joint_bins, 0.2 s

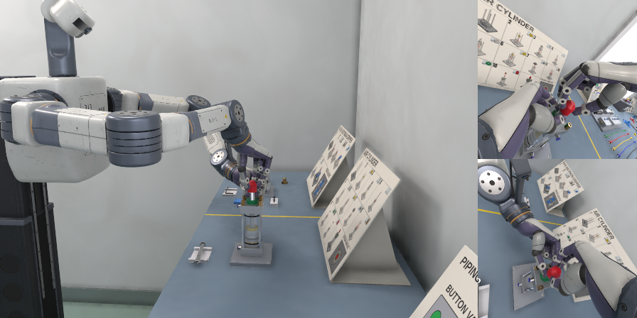R joints 87 30 -87 100 74 -57 24, 559 3 210, -1 0 -100, 65 76 0, 17, tips 14 30 124, 25 61 125, 6 63 125, -10 42 57, -22 41 52. L joints 81 45 -112 106 126 16 33, 561 12 179, -1 -95 -30, -100 0 0, 2, tips 17 -35 124, 17 -59 125, 7 -45 62, -10 -43 56, -22 -42 51. Torso joints 711. Base. Camera 644 -1139 517, -10 97 -20, 99 10 -1

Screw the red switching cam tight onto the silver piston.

131 116 124 138 87 88 223 7 128 128 128 128 128 128 128 128 128 128 129 127 128 129 127 128 128 128 128 128 128 128 0 128 128 128 128 128 128 128 128 128 128 128 128 128 128 128 128 128 128 128
